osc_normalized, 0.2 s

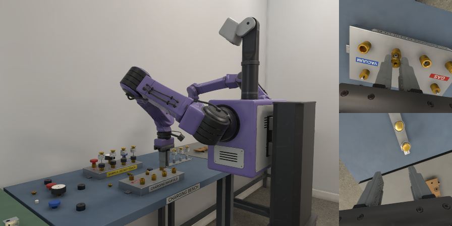R 577 -385 238, 0 0 -100, 98 -18 0, 50. L 435 48 92, 0 -1 -100, -6 100 -1, 18. Base. Camera -340 908 405, 65 -75 -6, -76 -65 0

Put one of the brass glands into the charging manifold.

[0.000, 0.000, 0.000, 0.000, 0.000, 0.000, -0.05, 0.000, -0.003, -0.002, 0.000, 0.000, 0.000, 1.00, 0.000, 0.000, 0.000]
